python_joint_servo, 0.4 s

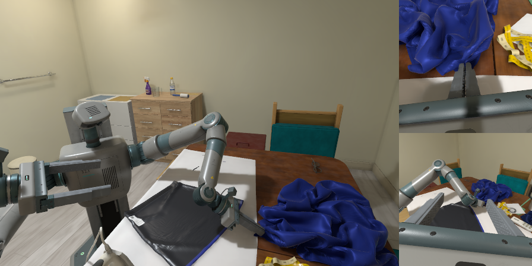R joints 87 17 -27 77 -64 84 -15, 616 5 1134, -14 97 -21, 98 10 -20, 102. L joints -51 138 35 107 59 -79 -58, 694 500 778, 45 67 -59, 83 -56 0, 3. Torso joints 396. Camera 1193 14 1446, -83 41 -36, 46 89 -4
right.servo_j([1.511, 0.296, -0.473, 1.336, -1.113, 1.463, -0.268])
right.gripper.move(0.102)
left.servo_j([-0.899, 2.405, 0.609, 1.865, 1.023, -1.387, -1.019])
left.gripper.move(0.003)
torso.move(0.396)

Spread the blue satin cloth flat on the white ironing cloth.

right.servo_j([1.608, 0.262, -0.537, 1.279, -1.139, 1.460, -0.117])
right.gripper.move(0.096)
left.servo_j([-0.877, 2.388, 0.612, 1.878, 1.068, -1.366, -1.062])
left.gripper.move(0.005)
torso.move(0.395)
